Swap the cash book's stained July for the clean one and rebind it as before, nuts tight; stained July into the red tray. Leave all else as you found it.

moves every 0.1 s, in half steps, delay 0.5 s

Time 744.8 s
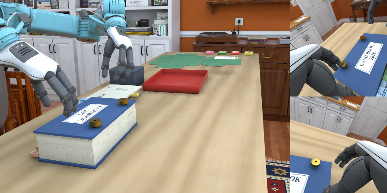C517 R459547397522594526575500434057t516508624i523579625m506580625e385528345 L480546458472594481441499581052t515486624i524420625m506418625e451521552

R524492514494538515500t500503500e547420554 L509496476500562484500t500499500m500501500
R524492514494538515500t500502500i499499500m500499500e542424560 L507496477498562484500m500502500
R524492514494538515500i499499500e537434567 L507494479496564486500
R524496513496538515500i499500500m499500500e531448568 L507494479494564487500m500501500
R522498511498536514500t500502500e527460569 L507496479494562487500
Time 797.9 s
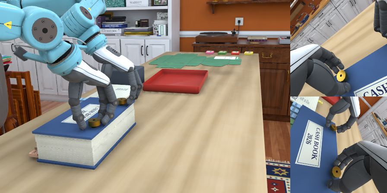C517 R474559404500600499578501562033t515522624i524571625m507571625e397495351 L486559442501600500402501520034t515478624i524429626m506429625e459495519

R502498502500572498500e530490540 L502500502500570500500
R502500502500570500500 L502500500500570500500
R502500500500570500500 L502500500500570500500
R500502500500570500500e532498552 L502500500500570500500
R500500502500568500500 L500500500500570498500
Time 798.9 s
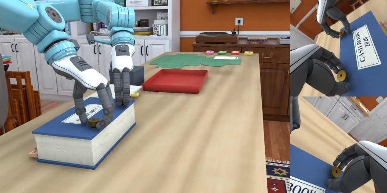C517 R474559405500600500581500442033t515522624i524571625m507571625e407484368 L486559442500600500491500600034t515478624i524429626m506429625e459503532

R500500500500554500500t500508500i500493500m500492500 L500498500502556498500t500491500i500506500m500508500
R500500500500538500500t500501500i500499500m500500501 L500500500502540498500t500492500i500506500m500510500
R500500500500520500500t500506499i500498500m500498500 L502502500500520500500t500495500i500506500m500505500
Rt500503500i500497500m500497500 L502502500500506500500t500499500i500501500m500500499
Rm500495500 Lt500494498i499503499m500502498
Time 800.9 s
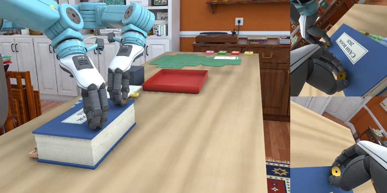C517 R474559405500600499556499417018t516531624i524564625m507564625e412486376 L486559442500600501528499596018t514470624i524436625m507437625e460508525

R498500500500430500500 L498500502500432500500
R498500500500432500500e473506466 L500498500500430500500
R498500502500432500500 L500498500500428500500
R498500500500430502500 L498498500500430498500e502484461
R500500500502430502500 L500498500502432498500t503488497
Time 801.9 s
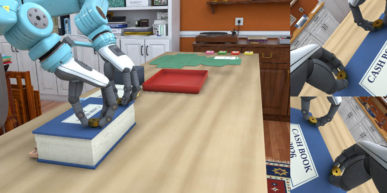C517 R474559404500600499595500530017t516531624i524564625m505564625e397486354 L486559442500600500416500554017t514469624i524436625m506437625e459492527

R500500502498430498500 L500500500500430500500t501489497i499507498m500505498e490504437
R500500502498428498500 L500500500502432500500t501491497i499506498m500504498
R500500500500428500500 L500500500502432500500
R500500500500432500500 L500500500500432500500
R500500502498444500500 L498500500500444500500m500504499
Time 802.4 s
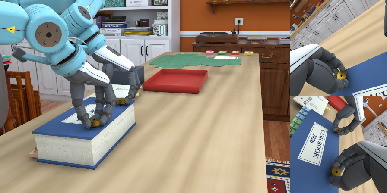C517 R474559404500600500559500580017t515531624i524563625m506564625e398500351 L486558442500600500400500494017t515469624i524436626m506437625e459492512

R500500502498458500500 L498498500500460500500t502488497i499506498
R498500500498476500500 L498500500500478500500t502490498
Rt501512497i499496499m501494498 Lt501492498i499505499m500503499
Rt500505499i500498500m500498499 Lt500497500i499502500m500501500
Rt501500500i500501500m500501500 Lt500501500i500499500m500499500
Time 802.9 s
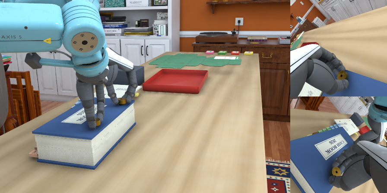C517 R474559404500600501499499600017t515531624i524563625m506564625e409508364 L486559442500600500424500435018t515470624i524437625m506438625e456495496

R500500500t500499500i500502500 Lt500501500m500499500
Rt501499500i500503500m500502500 L500500500t500502500i500498500m500498500
Rt500498500i500503500m500502500 Lt500503500i500498500m500497500
Rt500495500i500505500m500505500 Lt500505500i500495500m500494500
Rt500495500
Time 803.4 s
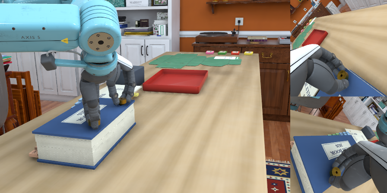C517 R474558404500600501479499598019t514530624i524563625m506564625e413508372 L486558442500600500438500421019t515470624i524436626m506437625e454497491

Rt501496500i500503500 Lt500503500m500496500
Rm501502500
Ri500501500 Lt500501500
R500500500500512500500e491492481 L500500500500512500500i499500500
R500500500500528500500 L500500500500528500500e507488521
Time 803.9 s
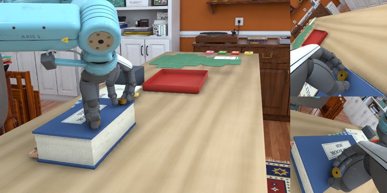C517 R474559404500600500479500598028t514525624i524568625m506568625e413508372 L486559442500600500438500422028t515475624i524431625m506432625e454497491

R500500500500546500500 L500498500500546500500
R498500500500560498500 L500498500500562500500
R498500500500568498500 L500500502500568500500e513482557
R498500500502570500500 L498500502500568500500
R500500500502570500500e461466459 L498500500500568500500
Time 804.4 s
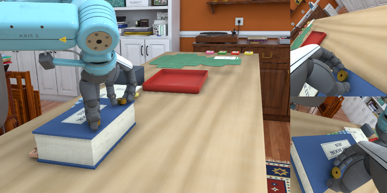C517 R474559404500600500483500598033t515523624i524570625m507571625e413507371 L486559442500600500435500424032t515477624i524429625m506429625e455497492

R500500500502570500500 L500500500500568500500
R500498500502568500500 L500500502500568502500e505494562
R498498502502568500500 L500500502498568502500
R500498502500568500500e494430511 L500500500498568500500
R498498502500568500500 L500500502500566500500
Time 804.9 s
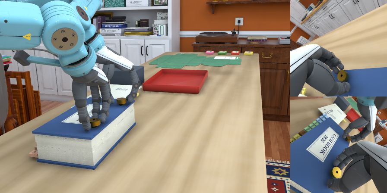C517 R474559404500600499542501591033t515523624i524570625m507571625e402504355 L486558442501600501403501474032t515477624i523429625m506429625e458493505

R498500502500568502500e507468517 L500500502500568500500e497504547
R500502500502570502500 L500500500500568500500
R504500499502572498500 L502500500500568500500
R502498502500570498500 L502500502500570502500
R502498502500570500500e528490536 L502500502500570500500
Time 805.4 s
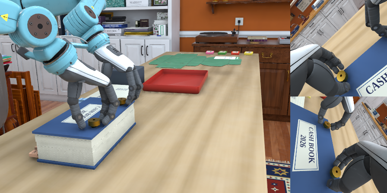C517 R474559404500600499587500549033t515523624i524570625m507571625e396490352 L486558442500600500407500537033t515477624i523429625m506429625e459492521

R502500500500570500500 L502500500498568500500
R500500500500570500500 L500500500500570500500
R500500502500570500500e534498551 L500500500500570500500e502524498
R500500502500570500500 L500500500500570500500e506538475
R500500500500570500500 L502500500500570500500
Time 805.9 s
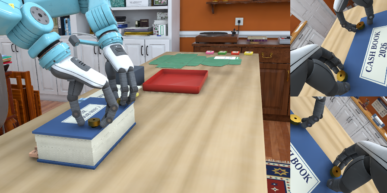C517 R473559405500600500599500487033t515523624i524570625m507571625e400485357 L486558443500600501447499585033t515477624i523429625m506429625e458494532

R500500500500568500500 L500502500500572500500
R500502502498568500500 L500502500500572498500
R502500502498568500500 L500500498500570498500
R502500500500568500500t500502500m500498500 L500500500500568500500t500498500i500502500m500502500e498502419
R500500500500556500500t500508500i500494500m500493500 L500500500502558500500t500493500i500507500m500507500
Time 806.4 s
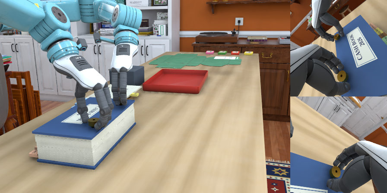C517 R474558405500600500571500429033t515523624i524570625m507571625e409484370 L486558443500600500508500600033t515477624i523429625m506429625e459502531

R500500500500542500500t500505500i500490500m500490500 L502500500502544498500t500498500i500503500m500502500
R500500500500524500500t500505500m500495500 L502500500502524498500t501494499i500503499m500502499
Rt500504500i500502500 Lt500498500i500504500m500503500
Rt500502499i500499499m500498499 L500500500500502500500t500497500m500504500
Rt501507498i499496499m499495498 L500500502500500500500t500502500i500501500m500504500
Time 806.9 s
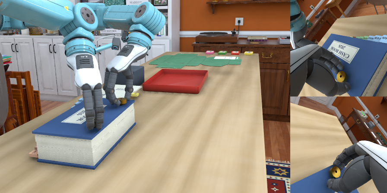C517 R474559405500600500515500401031t515524624i524570625m507570625e416489384 L486558442499600500566501575030t515476624i523430625m506430625e460509514

Rt501509497i499492498m499493497 Lt500497499i500501499m500501499
R500500502500488500500m500494498e497490496 L500502502500488500500t501490497i500504498m500503498
R500500502500474500500t500509498 L500502502500472500500t501488497i499505498m500504498
R500498500500456500500 L500500500500454500500t501491498
R500498500500440500500t500510497i498493498 L500500500500440500500t502491498i499505499m500505498
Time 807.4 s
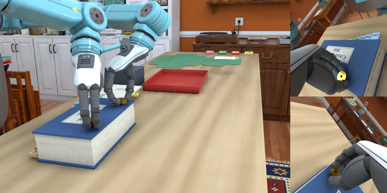C517 R474559405500600500500500400020t515529624i524565625m507564625e418491388 L486558442500600500577500564021t515471624i524436626m506435625e459508505

R500500502500432500500t500509498e477474453 L500500500498434500500e502486579
R500500502500430500500 L500500502498432500500t502490497
R500500502500430500500 L500500502500430500500t501489497i499506498m500505498
R498500502500432500500t501511497i499492498m500494498 L500500500500430500500t502488496i499507498m500506498
R498500502502432500500t501513496i499491498e468490446 L500500500498430500500
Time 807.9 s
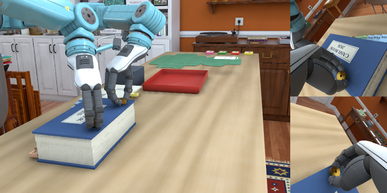C517 R474559405500600500524500403018t516530624i524564625m507562625e416489384 L486559442500600501559499581018t515469624i524437625m506436625e460508513

R498500502502430500500m499493497 L500500502498430500500e493452523
R500500502500430500500 L500500502498430502500
R498500502500432502500 L498500500500430502500
R498500502500432502500 L498500500500430502500
R498500502502430500500e473504466 L498500500500430500500
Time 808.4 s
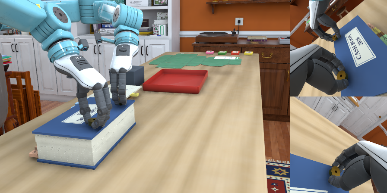C517 R474559404500600499578499437017t515531624i524564625m507562625e409484371 L486559442501600501499499600017t515469623i524437625m506436624e459503530

R498500502502430502500 L500500500500430500500
R498500502500430502500 L500500500500428500500
R500500500500432500500 L500500500500430500500e501488455
R500500500502434500500 L500500500500432500500
R500500500502434502500 L500500500500432500500
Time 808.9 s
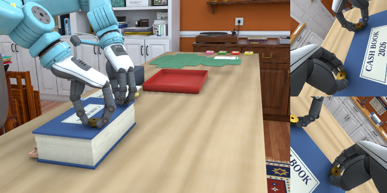C517 R474558404500600499600500496017t515532624i524564625m505562625e401485358 L486559442500600500440500580017t515468623i524437625m506436625e458492532

R500500500500432502500 L500500500500430500500
R500500500500430500500 L500500500500430500500e496500434
R500500500500430500500 L500500500500430500500
R500500500500430500500 L500500500500430500500
R500500500498430500500 L500500500500432500500e489508441
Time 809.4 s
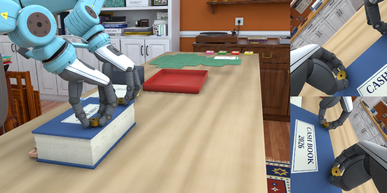C517 R474558404501600500583500556017t515531624i524563625m505562625e396489352 L486558442500600500404500528017t516469623i524437625m506436624e458488521

R498500500498430498500 L500500500500432500500
R498500500500430498500 L500502500500432500500
R500500500500440500500t501511497m501494498 L500500500502442500500
R500500500498454500500t501512496 L500500500502456500500
R498500498496472501500t501513496 L498500500500474500500
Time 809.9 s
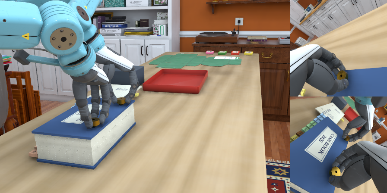C517 R474558404500600500533500594017t515531624i524563625m505562625e402504355 L486558442500600500407500464017t516469623i524437625m506436624e457490505

Rt501510497i498493498m500495498 Lt501489497m500505498
Rt500504499i499497499m500498499 L498500500500498500500t500495499i499503499m500502499
Rt501500500i500501500m499500500 Lt500501500i500499500m500499500
R500500498t501499500m500501500
Rt501499500i500502500m500502500 Lt500501500i500498500m500498500
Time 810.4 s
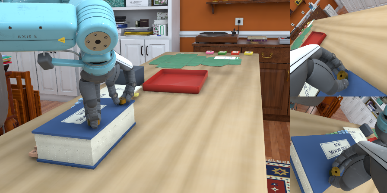C517 R474558405501600500481500598017t515531624i524563625m506562625e412508370 L486558442500600500437500422017t516469623i524437625m506436624e454494492

Rt500498500i500502500m501502500 Lt500502500i500498500m500498500
Rt500496500i500504500m500504500 L500500500t500504500i500497500m500496500
Rt500495500i500506500m500507500 Li500497500
Ri500504500m500507500 Li500497500
Rm501503500 Lt500502500m500498500
Li499498500
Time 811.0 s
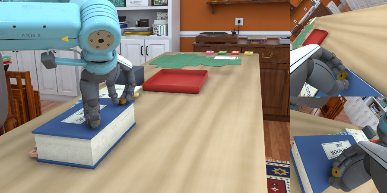C517 R474558404500600500479500598021t515529624i524565626m506564625e413508372 L486558442500600500439500421021t516471624i525435625m506435625e454495491

R500500500500510500500m500499500 L500500500500510500500t500502501m500499501
R500500500502524500500e482492464 L500500500500524500500
R498500498502542500500 L500500500500544500500e509480533
R498500498500558500500 L500500500500560500500
R500500500500568500500 L500498502500566500500
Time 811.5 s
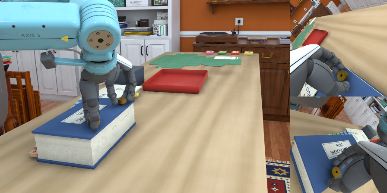C517 R474558404500600499479501598032t515524624i524570626m506572625e413508372 L486558442500600500439500421030t515475623i525430625m506430625e454495491

R500500502502570498500 L500500502500568500500
R498500500502570500500e459470456 L500500500500568500500e511484559
R498498500502570500500 L498500500498568500500
R498498502500568500500 L498500502498568500500
R500500502500568500500 L500500502500568502500e504496564
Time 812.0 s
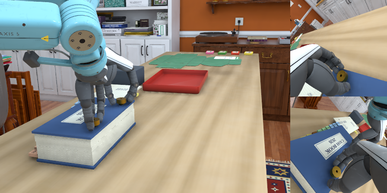C517 R474559404500600499508501600032t515523624i524570626m506571625e407506362 L486559442500600500418500443032t515477624i524429625m506430626e456491497

R500500502502568500500 L502500502500568500500
R498500502502568500500 L500500500500566500500
R498500502500568500500e505460519 L500500502500566500500e498502553
R500500502500570500500 L500500502500568500500
R502498500502570500500 L502500500500570500500
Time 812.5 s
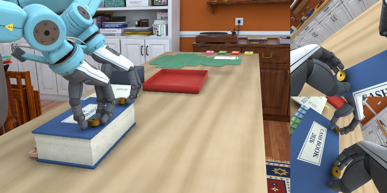C517 R474558404500600499571501570032t515523624i524570626m506571625e397497351 L486559442500600500400500510032t515477624i524429625m506430626e458489514

R504498499502570498500 L502500500500570502500
R502500500500572498500 L502500500500568500500
R500500502500570500500e533490544 L502500502500568500500
R500500502500570500500 L502500502500570500500
R502500500500570500500 L500500500500570500500
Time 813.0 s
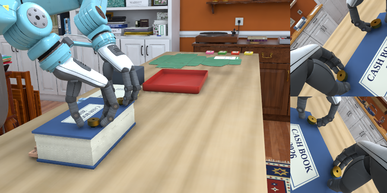C517 R473559405500600499599500515032t515523624i524570626m506571625e398485355 L486559443500600501425500567032t515477624i524429625m506430626e458489528

R502500500500570500500 L500502500500570500500
R500500500500570500500e531502556 L500500500500572500500
R500500502500568500500 L500500500500572500500
R500500502500568500500 L500500500500570498500e505522443
R500500502500568500500 L500502500500570498500
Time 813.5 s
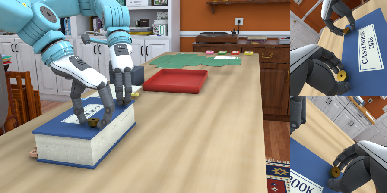C517 R473558405500600500588499452032t515523624i524570626m506571625e405483364 L486558443500600501479499598032t515477624i524429625m506430626e458496533

R500500500500568500500i500499500m500499500 L500500498500570500500t500499500m500501500
R500502500500560500500t500505500i500494500m500494500 L500502498500560500500t500495500i500505500m500506500
R502500500498546500500t500510500m500490500 L502500500500546500500i500510500
R500500500498528500500i500494500m500495500 L500500502502528498500t500495500m500506500
Rt500503500i500494500m500495500 L500500500502512498500t500496500i500505500m500506500
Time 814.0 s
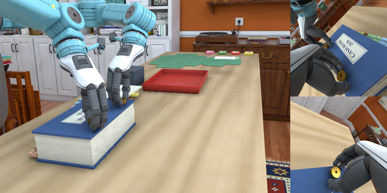C517 R474558405500600500541500409032t515523624i524570626m506571625e413485378 L486558443500600500543500590032t515477624i524429625m506430626e460506523

Rt501502499i499498499m500498499 Lt500496500i500499500m500501500
Rt502508497i499495498m500496498 Lt500497499i500502499m500502498
Rt501510497m500496498 Lt500491497i499506498m500505497
Lt501486496i498509498m499509497
R500500500500496500500t501510498i499494499m500495499 L500500502500496500500t501486496m499509497
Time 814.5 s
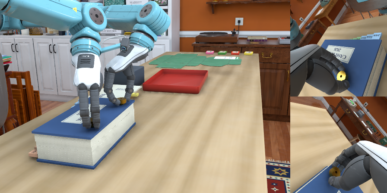C517 R474558405500600499500499400020t514530625i524565626m506564626e418491388 L486558442500600500576500565020t515472625i524437625m506435626e459508506

R500498500502484500500e497488490 L500500502500484500500i499508498
R500498500502470500500m500496498 L502498500500468500500e507492544
R500498500500452500500 L502498500500450500500
R502498500500436500500e479476455 L502500502498436500500
R500498500500430500500 L502498502498432500500
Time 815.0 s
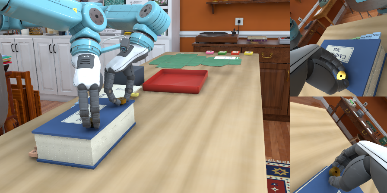C517 R474559405500600499500499400018t515530624i524564625m506562625e418491388 L486558442500600500576500564017t516470624i524438625m506436625e459508505

R500498500502432500500 L500498502500430500500
R500500500502432500500e472484448 L500500502500428500500e497468557
R500500500500430500500 L500498502498428500500
R498500500500432500500 L500498502498430500500
R498500500500432500500 L500500502498430500500
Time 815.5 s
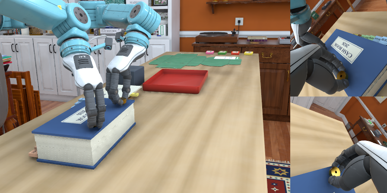C517 R474558405500600500540500408018t515530624i524564626m506562625e414487381 L486558442500600500545500589017t515469624i524439625m506436626e460507518

R498500500500432500500e466500452 L500500502500430500500e490438502
R498500500500430500500t500511497i499493498m500495499 L500500502500430500500
R500500500500430502500t500512496i498492497m500494498 L498500502500430500500
R498500500502432502500t500513496i498491497m499493498 L498500502500430500500
R498500500502432502500m499493497e480508475 L500500502500428500500
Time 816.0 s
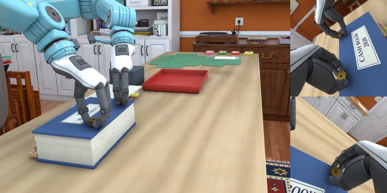C517 R474558405500600500587500451018t515531624i524564626m507562625e407483367 L486558442500600500482500598017t515469624i524439625m506436626e459499532

R498500500500432500500 L498500502500428500500
R500500500500432500500 L498500502500430500500e501490451
R500500500500434500500e495556479 L498500502500432500500
R498500500500432500500 L498500502502432500500
R498500498500430500500t501511497i499492498m500495499 L498500500502432500500
